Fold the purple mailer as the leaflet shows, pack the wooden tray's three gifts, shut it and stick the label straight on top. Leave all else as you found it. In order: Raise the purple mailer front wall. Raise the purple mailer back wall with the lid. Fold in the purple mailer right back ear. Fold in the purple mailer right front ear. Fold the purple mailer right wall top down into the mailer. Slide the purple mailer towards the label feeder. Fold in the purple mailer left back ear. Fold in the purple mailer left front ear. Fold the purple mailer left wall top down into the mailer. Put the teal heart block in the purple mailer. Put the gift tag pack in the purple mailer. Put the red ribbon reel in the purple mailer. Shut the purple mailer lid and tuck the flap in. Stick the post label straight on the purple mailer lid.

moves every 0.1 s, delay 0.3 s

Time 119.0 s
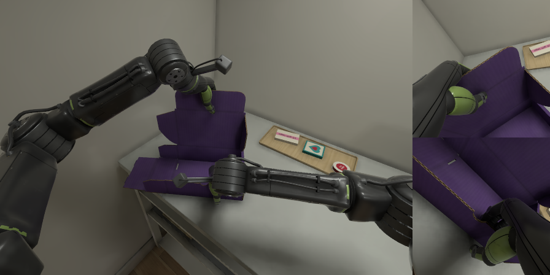C540 R508626336500600497495503600029t515525624i521569625m504569625r488570622l473572609e584571292 L505575371525597505476511403000t517447621i521434624m505436625r488438621l472414610e421562321 E517539

hold
hold
hold
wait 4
Rt500501500m500499500r500499500l500499500 Lt501480488r500502500l500501500
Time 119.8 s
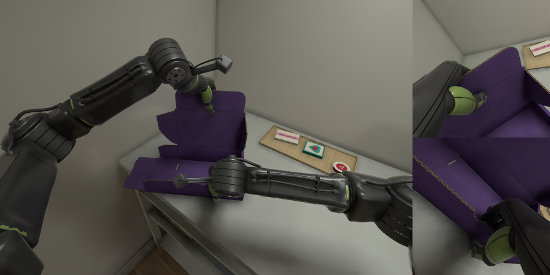C540 R508627336500600497495503600029t515525624i521569625m504569625r488569622l473572609e584571292 L505575371524597504476510403000t517447621i521434624m505436625r488438621l472415610e421562321 E517539

Rt500505500i500496500m500495500r500495500l500495500 Lt500490495i500508498m500504499r500501500
Lt500501500i500499500m500499500r500499500l500499500
Rt500505500i500496500m500495500r500495500l500495500 Lt500502500i500498500m500498500r500497500l500496500
Rt500504500i500496500m500495500r500495500l500495500 Lt500504500i500496500m500496500r500495500l500495499
Rt500504500i500496500m500495500r500495500l500495500 Lt499523502i500488500m500490500r500490500l500491497
Rt500504500i500495500m500495500r500495500l500495500 Lt499528502i500487500m500490500r500493500l500494498
Rt500504500i500495500m500495500r500495500l500495500 Lt499522502i500495500m500496500l500497499
